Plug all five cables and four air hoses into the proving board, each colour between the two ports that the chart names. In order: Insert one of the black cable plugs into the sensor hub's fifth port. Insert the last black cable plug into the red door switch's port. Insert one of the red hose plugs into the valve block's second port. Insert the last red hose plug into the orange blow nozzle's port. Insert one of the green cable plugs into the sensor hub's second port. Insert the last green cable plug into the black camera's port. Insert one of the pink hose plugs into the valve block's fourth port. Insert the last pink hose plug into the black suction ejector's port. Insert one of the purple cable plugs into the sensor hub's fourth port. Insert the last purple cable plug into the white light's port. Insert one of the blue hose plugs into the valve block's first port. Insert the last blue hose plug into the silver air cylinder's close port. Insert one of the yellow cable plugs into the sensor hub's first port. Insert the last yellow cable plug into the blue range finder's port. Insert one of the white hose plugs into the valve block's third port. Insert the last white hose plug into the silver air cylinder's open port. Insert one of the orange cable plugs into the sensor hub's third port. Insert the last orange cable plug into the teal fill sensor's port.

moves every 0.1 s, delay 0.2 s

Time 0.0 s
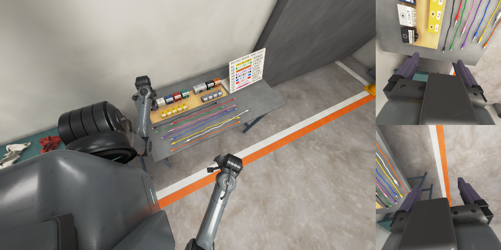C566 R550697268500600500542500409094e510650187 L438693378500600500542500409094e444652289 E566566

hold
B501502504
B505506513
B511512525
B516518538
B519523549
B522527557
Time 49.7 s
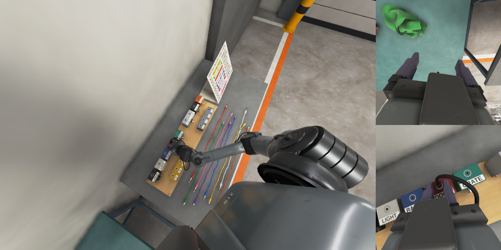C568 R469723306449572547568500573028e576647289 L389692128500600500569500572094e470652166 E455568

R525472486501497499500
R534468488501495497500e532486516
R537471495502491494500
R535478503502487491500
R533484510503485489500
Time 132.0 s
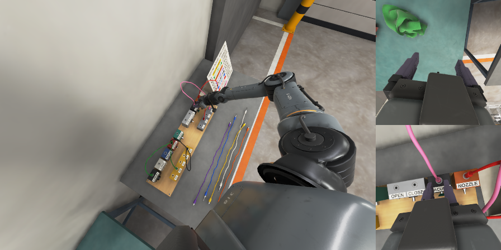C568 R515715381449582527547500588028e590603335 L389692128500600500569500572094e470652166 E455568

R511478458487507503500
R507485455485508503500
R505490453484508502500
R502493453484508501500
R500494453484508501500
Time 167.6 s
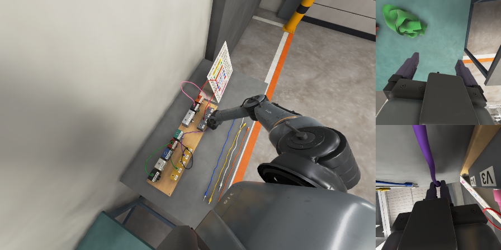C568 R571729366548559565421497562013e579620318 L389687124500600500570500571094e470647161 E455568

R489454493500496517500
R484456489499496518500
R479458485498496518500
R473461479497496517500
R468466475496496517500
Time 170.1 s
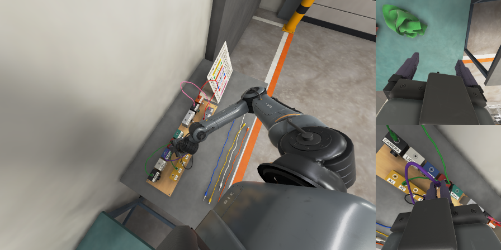C568 R473689284450586510470472591013e574614324 L389687124500600500570500571094e470647161 E455568

R467518471487512504500
R471524474487512504500
R478532481490510503500
R486537488493507502500
R494531495496504502500
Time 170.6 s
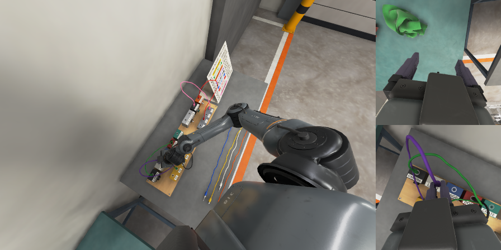C568 R455699267445584500492495600013e560627312 L389687124500600500570500571094e470647161 E455568

R499520499
R501510502e497500500
R501503501
hold
hold
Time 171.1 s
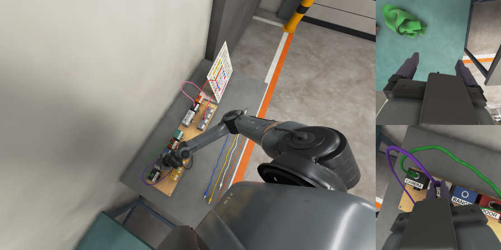C568 R452711265443582498498500600013e556631306 L389687124500600500570500571094e470647161 E455568

hold
hold
hold
R500506500
R500512500
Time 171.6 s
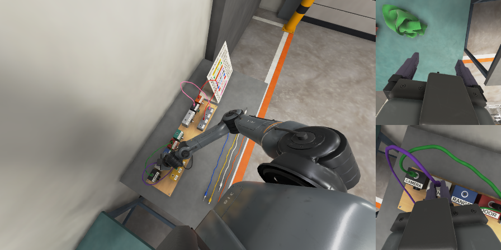C568 R452711265444583498497500600013e556631306 L389687124500600500570500571094e470647161 E455568

R500510499500500501500
R500507500
R501506501
R501506500500500499500
R501506500
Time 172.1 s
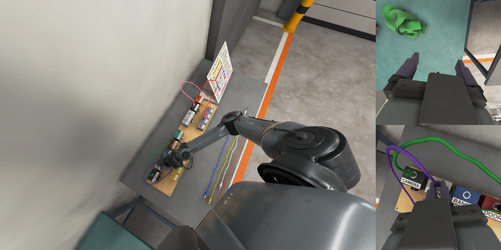C568 R452715265443582498498500600013e556632304 L389687124500600500570500571094e470647161 E455568

hold
hold
R503506500
R504509500500500498500
R506512500501500496500
R507514500
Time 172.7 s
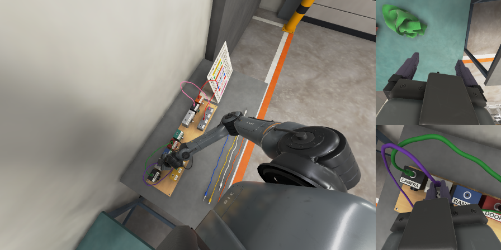C568 R452716265443582498498500600013e556633304 L389687124500600500570500571094e470647161 E455568

hold
R507509500
R504504500500500498500
R500500500500500500500
R499499500
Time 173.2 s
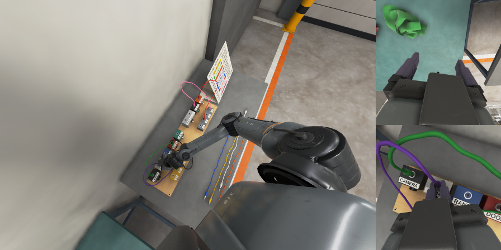C568 R452718265443582499498500600013e556633303 L389687124500600500570500571094e470647161 E455568

R499498500500500500500
hold
hold
R500500500
R500501500500500500515
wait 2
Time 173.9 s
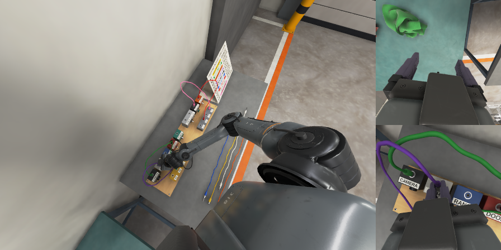C568 R452717265443582499498500600013e555633303 L389687124500600500570500571094e470647161 E455568

hold
hold
hold
R502498500
R507489500
R515479502e515491514
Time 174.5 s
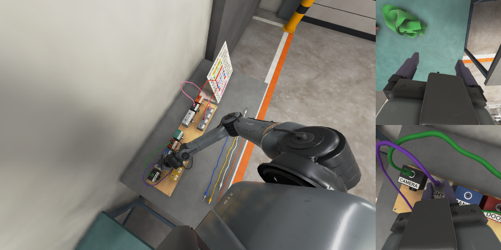C568 R452718265443582499498500600028e555633303 L389687124500600500570500571094e470647161 E455568

R527471506500499500500
R535468509501496499500
R540473513503492496500
R542479517505489493500
R543484520506488492500e523474522
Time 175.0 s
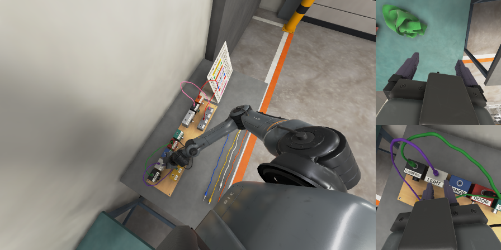C568 R462710272444583497494499600028e565632318 L389692128500600500569500572094e470652166 E455568

R544489521507487491500e521474521
R543492523508487491500e520475517
R544495525508487491500
R544497527508488491500
R544499528509489491500
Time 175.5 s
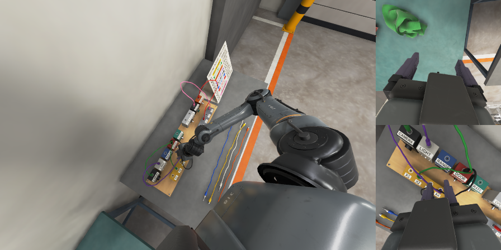C568 R487697278457590497472490595028e581614323 L389687124500600500570500571094e470647161 E455568

R544500528509489491500
R544501528510490491500
R544501529510490490500
R544501529510490490500
R543500530510492491500
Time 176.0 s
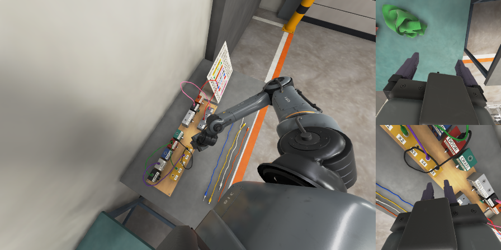C568 R512696293472596506450480584028e594601327 L389687124500600500570500571094e470647161 E455568

R544500529511492491500e520477500
R544500529511492490500
R544500530511493490500
R545500529511494490500
R545500529512494490500
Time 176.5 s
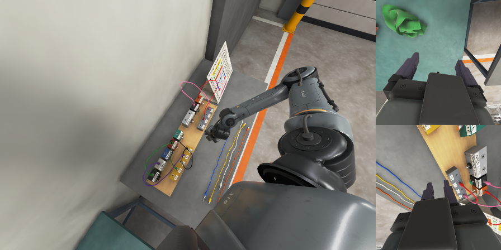C568 R537701317489597523430476567028e606592332 L389692128500600500569500572094e470652166 E455568

R543500530512495489500
R543500530511495489500
R543501529511495489500
R544504529512496488500
R542508528511497488500
